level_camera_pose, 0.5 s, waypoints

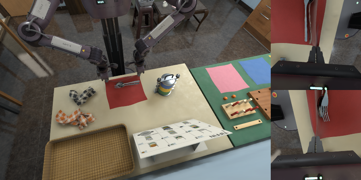R -207 778 540, 0 100 0, 24 0 -97, 2. L 31 778 597, 0 100 0, -24 0 97, 2. Base. Camera 844, 1 86 51, 100 -1 0
R448694385500600500524500403002 L508695399500600500476500597002 B500500500

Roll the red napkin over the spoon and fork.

R448694385500600500524500403001 L508694399500600500476500597000
